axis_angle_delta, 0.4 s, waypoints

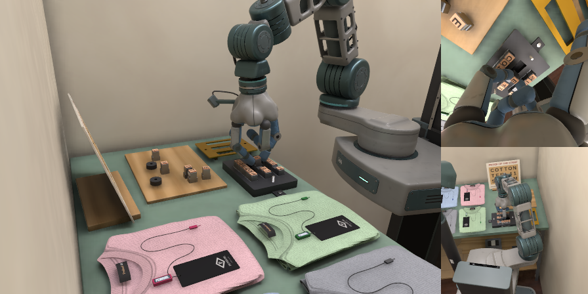R 429 36 50, -13 -3 -99, -97 -22 13, 13, tips 0 -16 157, 126 0 136, 0 16 157, 23 0 98. Base. Camera 650 702 353, -18 -91 -37, -98 19 2

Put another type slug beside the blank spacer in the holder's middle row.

position: 0.4 0.0 -0.1; rotation: 0.28 -0.48 -0.83 0.1; gripper: 0.0; thumb: 0.0 0.2 -0.1; index: 0.0 0.0 0.0; middle: 0.0 -0.4 -0.2; ring: 0.0 0.0 0.0
base: 0.0 0.0 0.0
